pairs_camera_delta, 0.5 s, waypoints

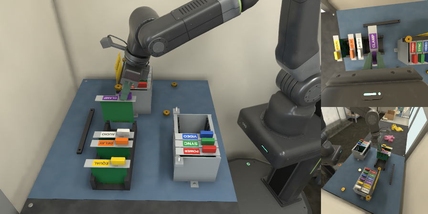R -109 -39 727, -33 72 61, 1 -64 77, 12. Camera 650, 1 -77 -64

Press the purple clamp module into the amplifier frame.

position x=+85 y=-31 z=-54 grip=-12
